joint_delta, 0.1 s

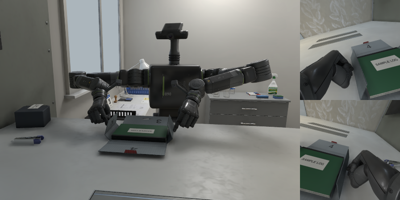R joints 110 93 -111 130 53 -42 76, 431 -328 33, 33 38 -87, 93 -28 23, 0, tips 21 44 80, 17 49 125, 6 43 74, -10 40 66, -22 38 60. L joints 105 26 -107 115 38 -54 118, 478 -54 34, 18 -47 -86, -97 5 -23, 0, tips 21 -44 80, 17 -49 125, 6 -43 74, -10 -40 67, -22 -38 60. Torso joints 377. Camera 1375 -188 346, -98 3 -21, 3 100 0

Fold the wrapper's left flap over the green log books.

R500476504510485472520500t500500501i500499500m501500500r500500500l500500501 L508474501488521488487500t501500500i500500500m500500500r500500500l500500500
